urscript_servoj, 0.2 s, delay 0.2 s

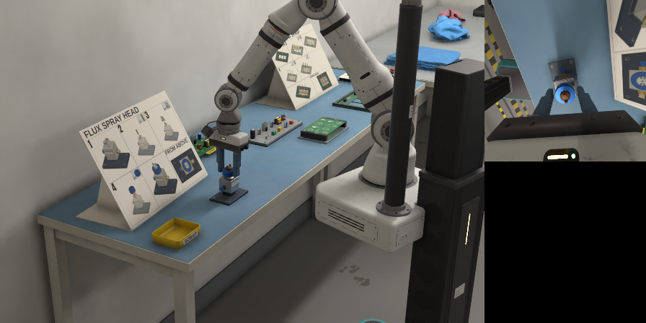R joints -39 27 118 0 34 118, 417 290 88, 1 0 -100, 98 19 1, 47. Torso joints 486. Camera -1068 1532 918, 70 -61 -38, -66 -75 0
servoj([-0.6837, 0.4782, 2.0594, -0.0022, 0.5979, 2.0618])
rq_move(147)
set_torso([0.486])

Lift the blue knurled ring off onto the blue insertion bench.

servoj([-0.6810, 0.4785, 2.0590, 0.0062, 0.5990, 2.5062])
rq_move(236)
